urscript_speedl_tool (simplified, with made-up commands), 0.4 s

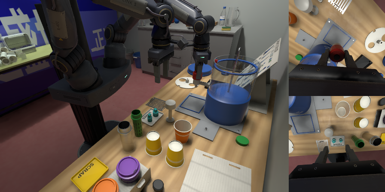R 50 290 572, 0 100 0, -60 0 -80, 50. L 236 354 702, 0 100 0, 10 0 99, 43. Base. Camera 543, -4 55 83, 100 7 0

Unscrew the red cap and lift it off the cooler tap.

right: speedl(in_tool([0.000, 0.000, 0.000, 0.00, 0.00, 0.00]), a=5)
right: rq_move(138)
left: speedl(in_tool([0.001, -0.001, -0.004, 0.00, 0.00, -2.02]), a=5)
left: rq_move(176)
set_base([0.000, 0.000, 0.000])
